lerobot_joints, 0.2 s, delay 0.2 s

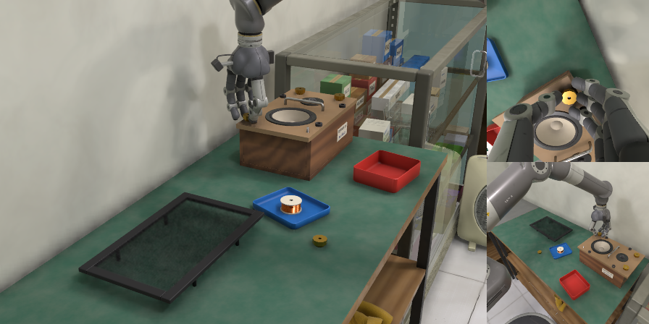R joints 10 59 -17 65 -3 66 4, 730 -238 147, 2 -3 -100, 66 -75 4, 24, tips 0 -22 175, 30 15 177, 0 25 178, -30 13 176. Torso joints 844. Base. Camera 379 1218 683, 22 -88 -41, -97 -24 -1
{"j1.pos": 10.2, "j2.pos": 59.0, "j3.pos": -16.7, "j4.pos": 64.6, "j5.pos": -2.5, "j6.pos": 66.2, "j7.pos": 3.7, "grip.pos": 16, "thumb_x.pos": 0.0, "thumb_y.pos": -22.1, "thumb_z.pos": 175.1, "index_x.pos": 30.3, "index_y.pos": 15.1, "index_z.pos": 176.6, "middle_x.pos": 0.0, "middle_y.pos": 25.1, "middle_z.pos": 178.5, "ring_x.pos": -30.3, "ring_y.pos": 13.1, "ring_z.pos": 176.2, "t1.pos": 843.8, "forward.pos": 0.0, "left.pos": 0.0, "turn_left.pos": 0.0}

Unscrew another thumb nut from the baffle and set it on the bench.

{"j1.pos": 17.7, "j2.pos": 58.2, "j3.pos": -4.4, "j4.pos": 64.1, "j5.pos": -12.4, "j6.pos": 65.6, "j7.pos": -41.2, "grip.pos": 6, "thumb_x.pos": 0.0, "thumb_y.pos": -14.0, "thumb_z.pos": 172.4, "index_x.pos": 30.3, "index_y.pos": 15.7, "index_z.pos": 176.7, "middle_x.pos": 0.0, "middle_y.pos": 15.8, "middle_z.pos": 175.9, "ring_x.pos": -30.3, "ring_y.pos": 13.3, "ring_z.pos": 176.2, "t1.pos": 843.8, "forward.pos": 0.1, "left.pos": 0.0, "turn_left.pos": 0.0}
